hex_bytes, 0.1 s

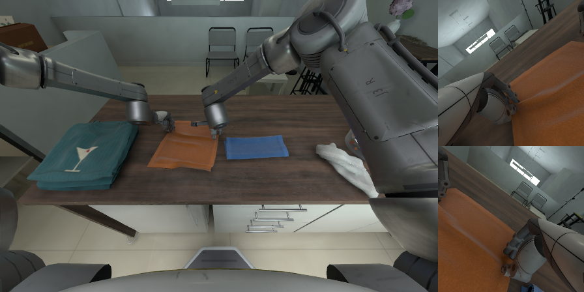R -23 510 532, -2 100 8, 4 -7 100, 17, tips 14 22 134, 25 56 136, 7 56 136, -11 52 131. L -253 513 553, 4 100 8, -10 9 -99, 0, tips 19 -51 130, 31 -61 135, 7 -63 135, -11 -58 132. Base. Head 0 49. Camera 1380, 0 75 66, 100 0 0

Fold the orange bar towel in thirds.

800800800800800800E4D8068507F87FB7F07F5800800800800800800800800800800800800FFF8008008007FE80D7FA8008127F8800811800800800800800800
